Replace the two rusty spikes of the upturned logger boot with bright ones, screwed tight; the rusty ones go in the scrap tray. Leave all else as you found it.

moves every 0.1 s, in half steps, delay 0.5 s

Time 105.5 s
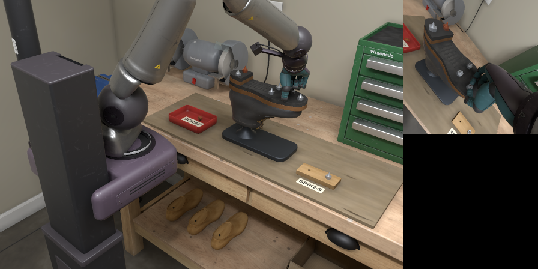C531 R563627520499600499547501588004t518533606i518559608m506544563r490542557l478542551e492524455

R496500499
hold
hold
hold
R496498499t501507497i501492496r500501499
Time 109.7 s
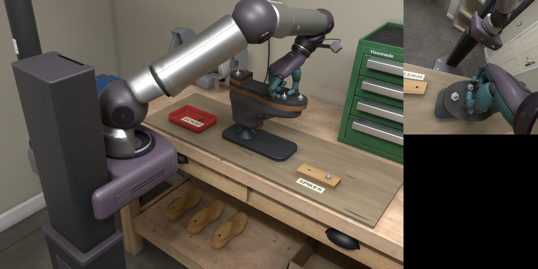C531 R561627521500600500413500451014t517527606i517568608m506543574r490541566l479539560e528557472

Rt500503500i500500499
Rt500503498i500495497
Rt502513493i503486492m500500498r500500498l500500498
R496498499500506500500t503521487i505479486m500500497r500500497
R498498500500542500500t503523486i504477483m500500497l501500497
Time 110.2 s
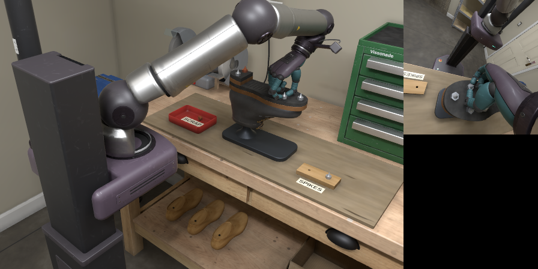C531 R561628521500600500413500451005t517532606i518560608m506543574r490541566l479539560e528558472

R500500498500584500500t502525484i502476482m500500497r500500497
R500500500500618500500t503525484m500500497r500500497l501501497
R502500500500636500500m500500497
R502500500500642500500m500500497r500500497l500500498
R502500499500644500500m500500497l500500498
R500500498500644500500
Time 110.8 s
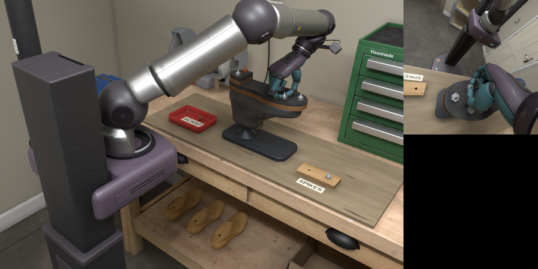C531 R561627521500600500403500474003t518534606i519559608m507544570r490541562l479539557e529557470

R500500498500644500500m500500497r500501497l500501498
R500500498500644500500
R501502496500644500500
R499502496500644500500t504525483m500501499r500501499l500501499
R499502496500644498500
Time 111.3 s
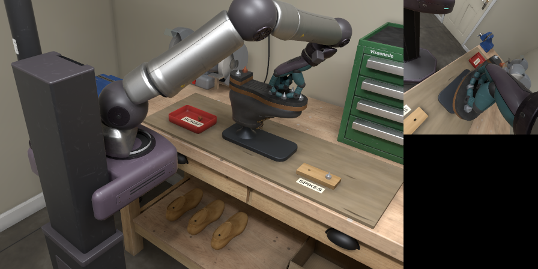C531 R562627521500600500416500555003t518534606i519559609m507544566r490540559l479540553e523549455

R497502495500644498500
R497504495499640498500
R495502495499622498500
R495502495500602498500
R495502497500586498500
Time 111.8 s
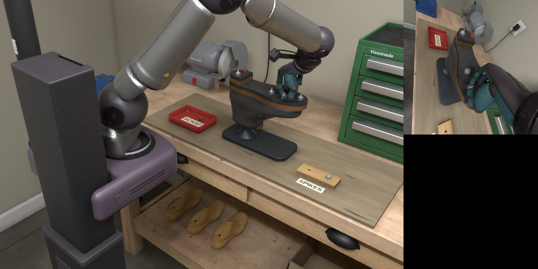C531 R562627520499600500508500600003t518533607i519559609m507545563r490542556l478541551e505532449

R495504497500576500500e437482582
R495502497498572500500e443490583
R494502499498568500500
R494502499498570500500e446502586
R495502497498574500500
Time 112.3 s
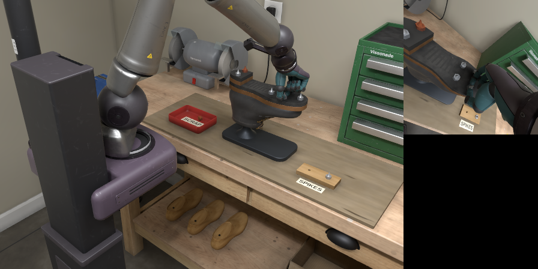C531 R562627520499600500571500570003t518534607i519559609m507545563r490542556l478541551e486521462

R495502497498578500500e452512589
R495502497497586497500
R495502497497586497500
R495500497497566497500
hold
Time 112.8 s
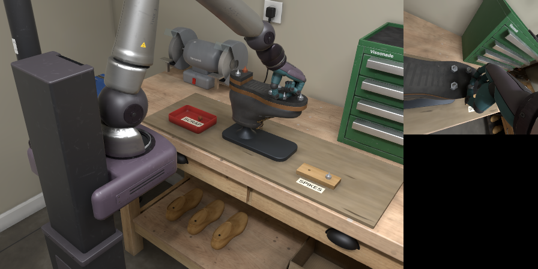C531 R562627520499600501596501529003t516534607i519559609m507545563r490542556l478541551e475520478

R497502495496518499500
R498502493
hold
hold
Rt508520488i503479486r499501499
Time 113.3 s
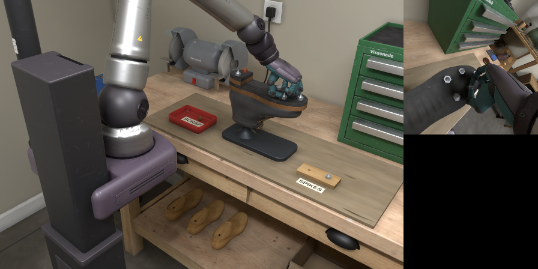C531 R562627520500600501598500482003t513534607i519560609m507545563r490542556l478541551e468524493

R498500493t503507496i501492496r500501500
Rt500499500i500501500r500499500
R497494495t500496500i500503500r500499500
R495472497498504501500t499494500i499506500
R492448506500510500500t502491501i499509499m500499505r500499504l500499501
R477434527500536500500t503495500i498507499m500500506l501498505
R459438550500562500500t504498500i499503499m500500506r500499507l500499504e475510529
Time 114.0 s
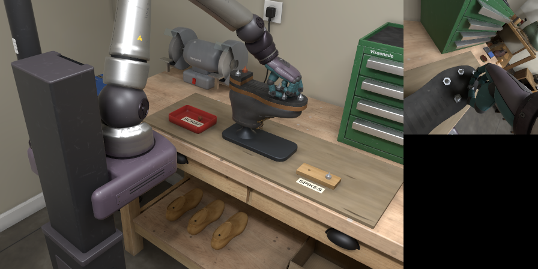C531 R562627520500600501598500479004t513534607i520560609m507545563r490542556l478541551e468524494

R443452573500588500500t503501499i499499499m500500506l500499503
R434466587498602500500m500499505r500500504l500500502
R429474592498610500500r500500502
R426478595498612500500r500500502l501500502
R426480593500612500500m500500501
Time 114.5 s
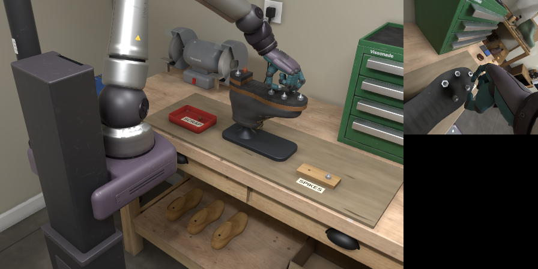C531 R559619522500600500594500465017t515525607i518569608m507544569r490540561l479540555e464523493

R427480591500612502500l500500502
R432480587500606502500
R440482578500596502500
R455494559500572502500
R471510536500548502500
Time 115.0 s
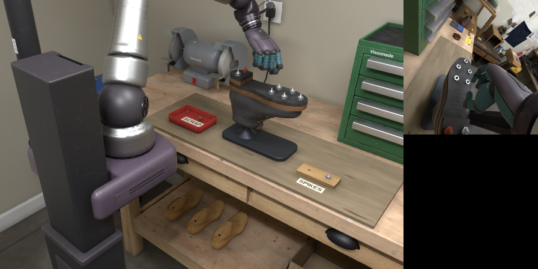C531 R546613540501600500547500412014t517526606i517568608m507543574r490540566l479539558e463534512

R483516519500528502500
R492516506500516502500
R495510503
R498506500
hold
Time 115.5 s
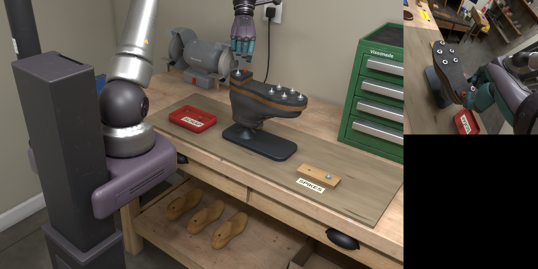C531 R535612555501600500488500401014t517526606i517568608m507543574r490540566l478539559e470547524

hold
hold
hold
hold
R501498494
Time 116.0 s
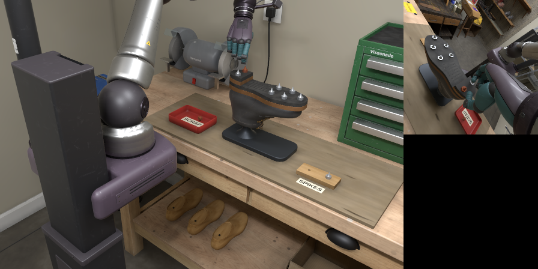C531 R534613556500600499483499401014t517526606i517568608m507543574r490540566l478539559e471550526

hold
hold
R501500496
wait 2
R501508496
R501518494502498500500
R499530494
R499536494
R499534496
R501528496
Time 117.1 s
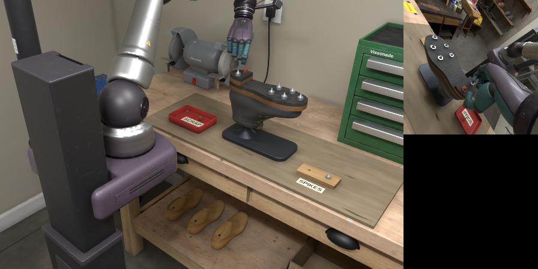C531 R534614556500600499483500401014t517526606i517568608m507543574r490540566l478539559e471550526

R501518496
hold
hold
hold
R500502498t501505500i501495500
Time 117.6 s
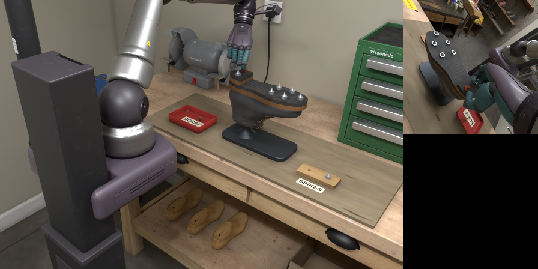C531 R534620556500600500484500401014t517526606i517568608m507543574r490540566l478539559e471551527

R500504498
Ri500495500
R500504498500500500500t500502500i500495500
Ri500495500
Rt500502500i501495500
Rt500497500i501495500
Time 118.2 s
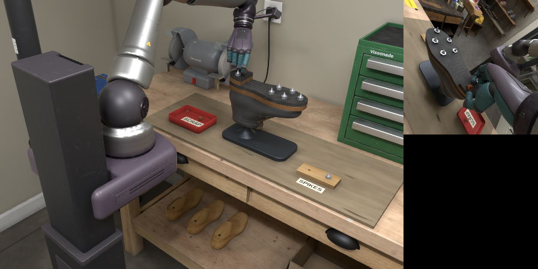C531 R534621556500600500484500401009t518530606i518564608m507543574r490540566l478539559e471551527

Rt500503499i501496498
Rt500503498m500500498r500500499l501500499
Rt500505498i500495497r500500498
Rt501505498i501494497m500500497r500500497l500500498
Rt500505498i501493497m500500497
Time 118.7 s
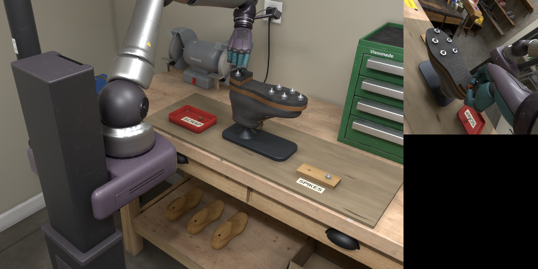C531 R534621556500600499484499401005t518531606i519558609m507543574r490540566l478539559e471552527

Rt501506497i502492496
Rm500500498r500501499l500500499
Rt501507497i502491495
R501502496500496500500
R501502496500472500500t500508497i501490495m500500499r500500499l501500499
R501502494500446500500
R501502494502424500500t500509496i501489494
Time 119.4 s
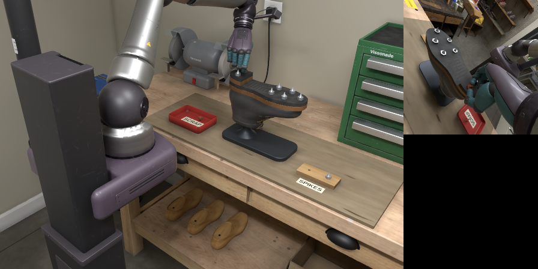C531 R534621556500600500484500401003t518533606i519559608m507544570r490541562l478540557e471551527

R501502494500418500500
R501504494500436500500t499511495i503487493m500500499r500501499l500501499
hold
Rt499512494i502486492
hold
Rt502513493i498486491m500500499r499500499
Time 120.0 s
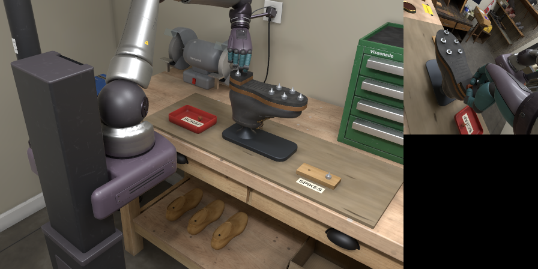C531 R534621556500600500510500401004t519533606i518559608m507544569r490541561l479539556e465546524

hold
R501502496500492500500t502514493i500484490l500500499
R499502494500458502500t503515492m500500499r500500499
R501502494500424502500m500501498r500501498l500500498
R501502494500424502500t502516491i503482488r500501498l500501498
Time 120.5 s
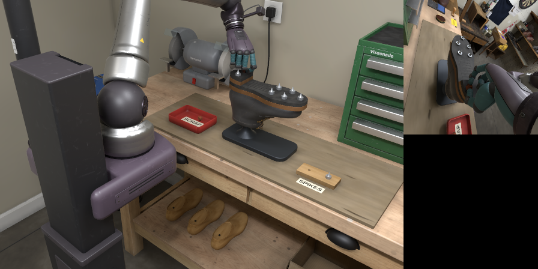C531 R534621555500600500532500405003t517533606i521558609m507544568r490542560l479540555e462544522

R501504496500448500500m500501498r500501498
Ri503483489m500500498r500501498l500501499
Rt502515491i503484489m500500498
Rt502515492l500500499
Rt502514492i504484490r500500499
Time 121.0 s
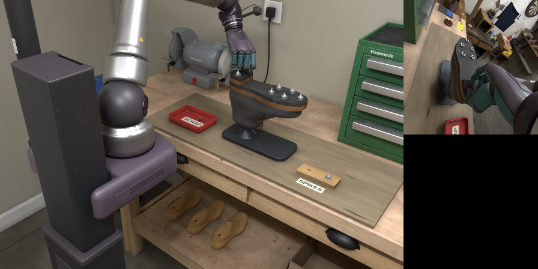C531 R535621555500600500557500418003t518533606i519559609m507544566r490542558l478541553e458539518

Rt501511495i502488493
R499502496t500504498i501495498
R499500496500506500500t500499500i500501500r500500501l500500501
R499500496500540500500t500496500i500503500
R499500498500578500500t500494500i500505500
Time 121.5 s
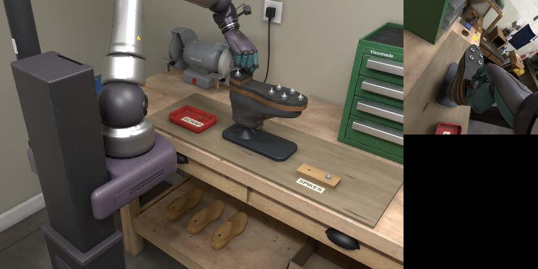C531 R535621555500600500566500424004t518533606i518559609m507545563r490543556l478542551e457537516

R498500500500608500500t499491500i499510499m500499505r500500503l501499503
R500498502500622500500t499496500i499507499m500498507r500498506
R498498500500626500500i499503499m500499507l501498505
R500498500500622502500m500500506r500500503l500500503
R499498498500590502500t500501500r500500502l500500503
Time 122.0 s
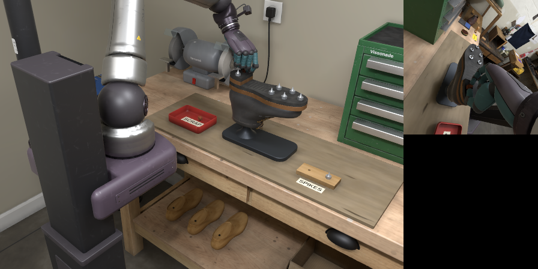C531 R535621555500600500553500415009t518530606i518562609m507545563r490543557l477542552e458540519

Rr500500502
Rm500501502
R497500497r500500502
Rm499501502r500499501l501499501
Rr500499501
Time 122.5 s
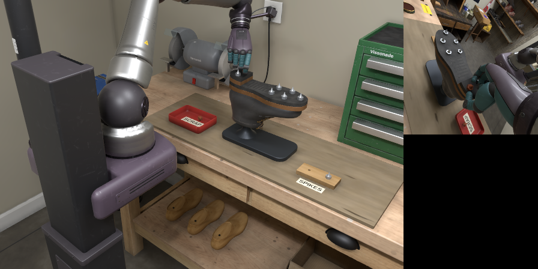C531 R535621556501600500482500402015t517526606i517568608m507543572r490541563l478540557e472552528

Rt501505500i501495500m500500501
hold
Rt500504500m501500500
R500502498i500495500
Rt500501500i500495500
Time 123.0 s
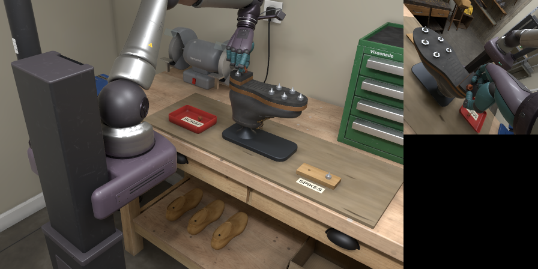C531 R534621556500600500468499405015t517526606i517568608m506544574r490540566l479539559e474554528

Rt500502500i500495500m499500500
Rt500503500i501495500
Rt500501500i500499500
R501500496500494500500t500501499i500497498m500500499r500500499
R501500496502456500500t500502498m500500497r500500497l500500498
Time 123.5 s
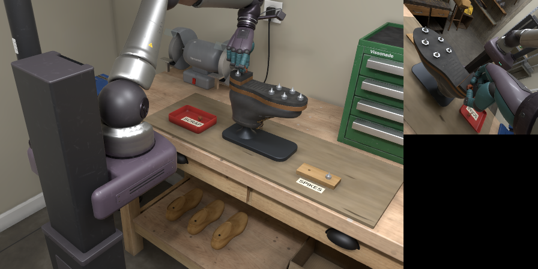C531 R534621556500600500468499405006t517531606i518561608m507543575r490540566l479539559e474554528

R501500494502412500500t500504499i501495498
R500500492502376500500m500500497r500500497l500500498
R502500492500358500500t500503499m500500497r500501498l500501498
R502500492500352500500t500504498i501494497r500501498
R504500493500350500500m500500497r500501498l500501498
R503500495500350500500t501505498i501493497r500501497l500501498
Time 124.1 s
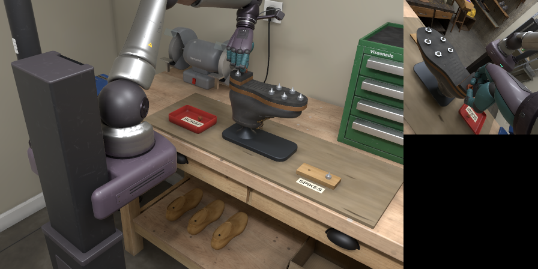C531 R534621556500600500484500401003t518533606i518559608m506543572r490540564l479539558e471552528

R505500495500350500500t501506497m500501498l500501498
R505502495500350498500t501507497i502492496m500501498r500501498l500500498
R503502497500358498500
R502502499500394498500t501508496i502491495m500500497r499501498l500500498
R500502498
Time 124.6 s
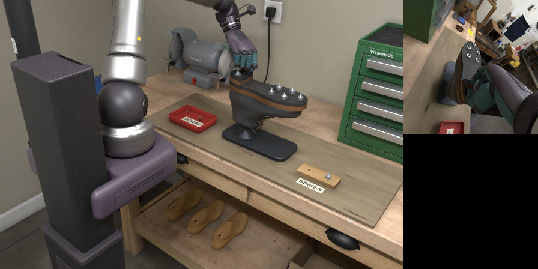C531 R535621555499600501572501431003t517533606i518559608m506543568r490541560l478541555e456535514

hold
hold
hold
Rm500501499r500500499l501501499
Rt501506497i501493496l500501499
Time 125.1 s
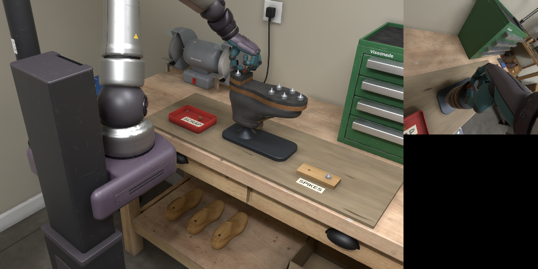C531 R535621555500600500600500507004t518533606i519559608m506544564r490543557l478541552e457523495

R499500498t500502499i500497499m501500500l500500501
R499500498500508500500t500499500i500501500m500499501r500500501l500499501
R499500498500548500500t500496500i500503500e492516535
R499498498500594500500t500494501i500505500
R497498497500630500500t500493500i499509499m500499505r500500502l500500502
R496496499500648498500t500496500i499506499m500500506r501497504l500500503
R494498499500654498500t500499500i499503500m500499507r500497504l501499503
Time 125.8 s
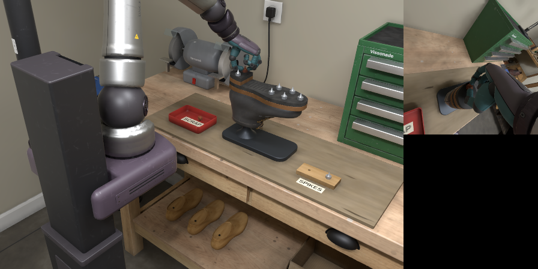C531 R535621555500600500599500510004t518533606i519559608m507544563r490543557l478541552e457523494

R494498501498656500500m500500506r500500502l502498504
R494500501500656502500r500500502l501498503
R496500501500656502500r500500502l501499503
R496500501500656502500r500499503l500500502
R498498501498648501500r500500502
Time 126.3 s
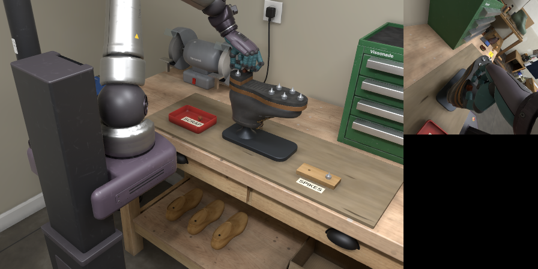C531 R535621555500600501578500438015t517526606i518568607m506543570r490540561l478541555e455533511

R498498500498610501500r500500502l500500501
Rr500500502
Rm500500501
R499498498
Ri499500500
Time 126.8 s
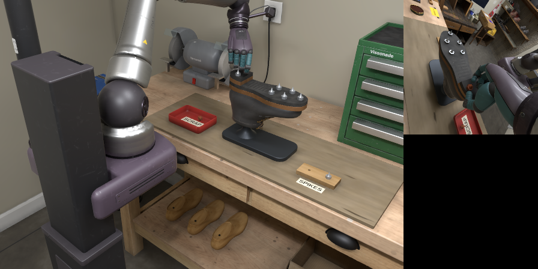C531 R534621556501600500486501401014t517526606i518568608m506543574r490540564l479539559e470551527

hold
Rt500505500i499495500
Ri500495500
R496500501i500495500
R498502501502502500500t500502500i500494500
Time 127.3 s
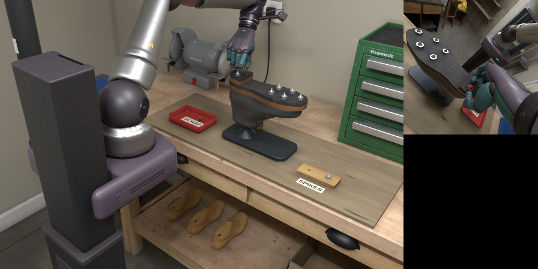C531 R535621556500600499460499409014t517527606i518567608m506543575r490540566l479539559e475554528

R498502501t500497500
Ri501494500
Ri501495500
Rt500500499i500499499
R500500498502492500500t500503499i500498498m500500499r500500499
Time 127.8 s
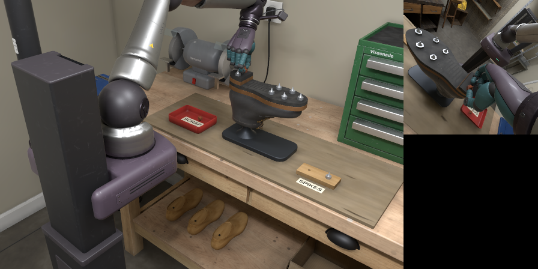C531 R535621556500600499459499409007t518531607i518563608m506543575r490540566l479539559e475554528

R500500498502460500500t501506498i501495497m500500497r500500497l500501498
R499500496502420500500l501500497
R499498494500388500500t500503499m500500497r500500497l501501497
R501500494500372500500t500504499i501493497m500500497r500500497l501501498
R501500494500366500500t500505498i501492496m500500497r500500497l500500498
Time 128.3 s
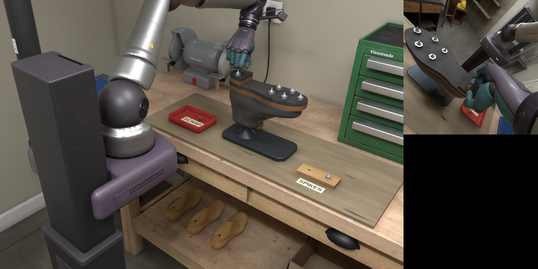C531 R534621556500600500459500409007t517529606i518559608m506543574r490540566l479539559e475555528

R503500495500364500500i501491496m500500497r500500497l500500498
R503500495500362500500t501505497i502490495m500500497r500500497l500500498
R503500495498362500500t501506497m500500497l500501498
R503500497498362500500
R505500497500364500500m500501498r500501498l500501498
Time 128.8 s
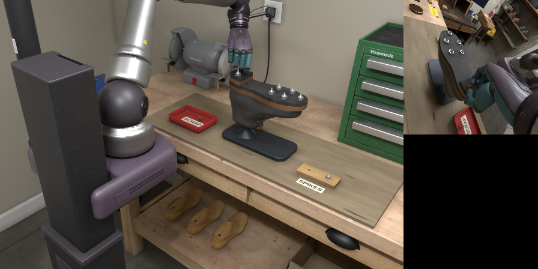C531 R534621555500600501523501403003t518533606i518559608m507543569r490540561l479540555e463545524

R504502499500364500500
R502502499502372500500
R502502500502406499500m500501498r500501499l500501499
hold
R498500500500478498500
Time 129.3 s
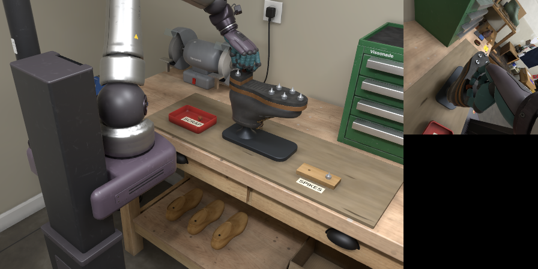C531 R535621555499600500595501469003t517533606i519559609m507544565r490540558l478541552e454530506

Rr499502499
hold
hold
Rt501504498i500492496
R498500500500510500500t500501499i500497498
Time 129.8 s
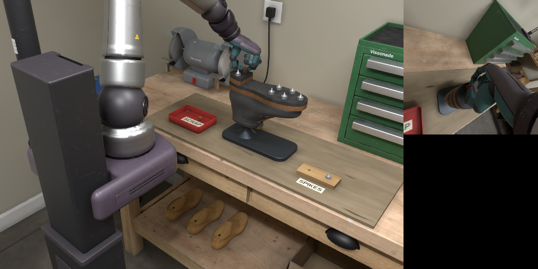C531 R536621555500600500598500519004t517533606i519559609m507545563r490541556l478542551e458522492

R499500498500548500500t500499500i500501500r500499500
R497500497500594500500t500496500i500503500
R496498499500630500500t500494500i500505500e479556604
R494498499500648498500t500493501i499509499m500499505r500500503l500498504
R494496499500654498500t500496500i499506499m500499506r500499504l500499503
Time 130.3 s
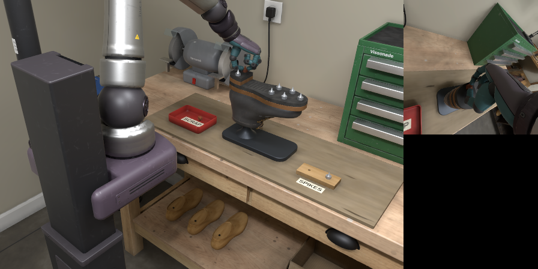C531 R535621555500600500598500519004t517533606i518559609m507545563r490543556l478542551e458522492

R494498499500656498500t500499500m500500506r500499507l501498506
R494498501500656500500i499500500m500500506r500499505l501500503
R496500501498656501500m500500505r500500504l500500503
R498500501500656502500r500500502l500500502
R498500501500648502500m500500502r500500502
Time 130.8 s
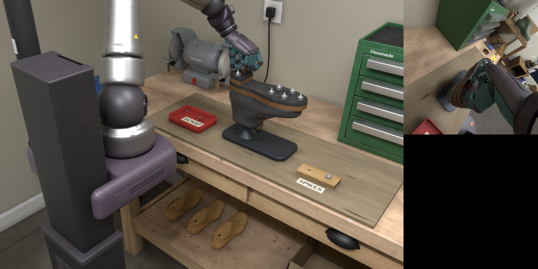C531 R535621555500600500584500445015t517526606i518568608m507544567r490542558l478540553e455532509

R498498500500610502500
Rr500500502l501500501
R499498498500528502500
hold
Rl500499501
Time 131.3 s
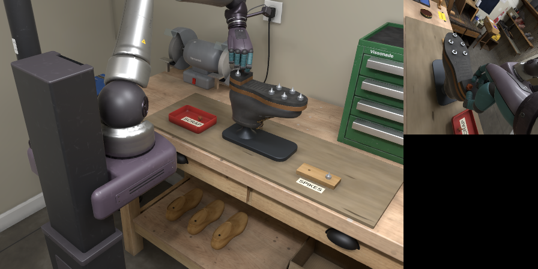C531 R534621556501600501495501400014t517526606i517568608m507544573r490541565l478540558e467550527

hold
Rt500505500i500495500
R501500496
R501502496i500495500
Ri501495500
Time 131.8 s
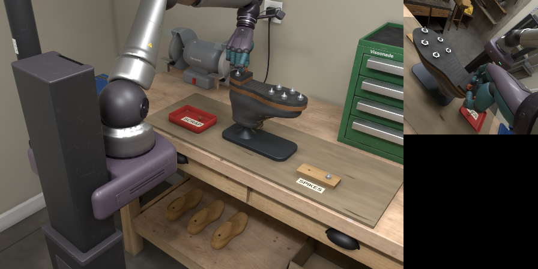C531 R534621556500600500467500406014t517526606i517568608m507544574r490541566l479540559e473554528

Ri501495500
Rt501501500i501495500
Rt500503501i500495500
Rt501500500i500498499
R500500498500492500500t500503498i500496497m500500499r500500498l500500498
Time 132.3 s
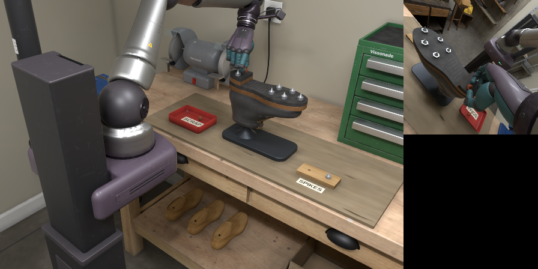C531 R534621556500600500467500406007t517531606i518562608m507544574r490541566l478539560e474554528

R501500496500456500500t501506496i502493495m500500497r500500497l501500497
R501500494500412500500t501508496i502492495
R502498492500376500500t500508497i502490496m500500497r500500497l501501497
R504498493500358500500m500500497r500500497
R504498493500352502500i501490495l501501498
R505500495500352502500t501508496m500500497r500500497l500500498
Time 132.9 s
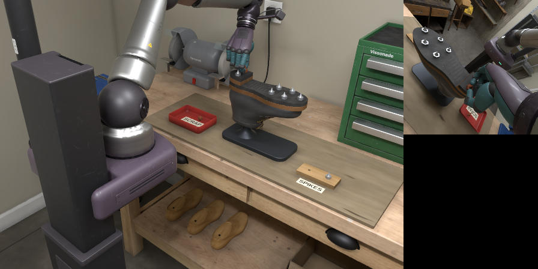C531 R534621556500600500472500404004t518533606i518559608m507544573r490541565l478539558e472553528

R505500495500352500500
R505500497500352500500m500500497r500501497l500500498
R505500497500350498500
R504500499500358500500m500500497r500501497l500501498
R502500499500396498500
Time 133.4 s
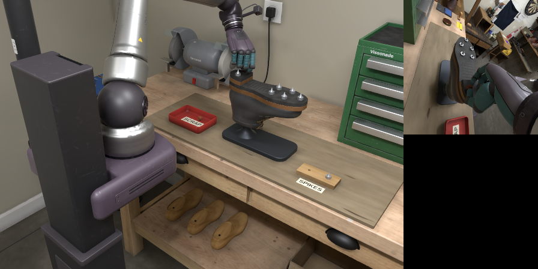C531 R535621555499600500557501418003t517533606i518559608m507544568r490540561l479540555e457539518

R500500498500440498500
Rm500501499r499501499l500501499
hold
hold
hold
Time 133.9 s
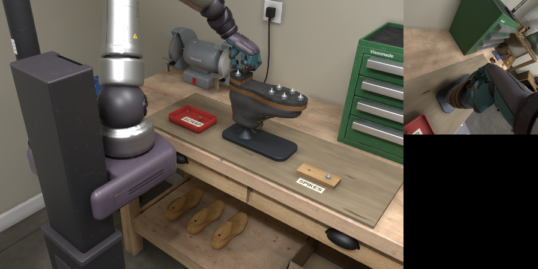C531 R535621555499600500600501499003t518533606i518559608m507544564r490541557l478541552e456524496

Rt500506497i501493496r500501500
R500498498502508500500t500502499i501497499r500501500
R499498498502546500500t500499500i500501500r500499500
R499498498500592500500t500496500i500503500r500499500
R496498499500630500500t500494500i499505500e486558608
R494498501498648500500t500492500i499509499m500499505r500499504l500499504
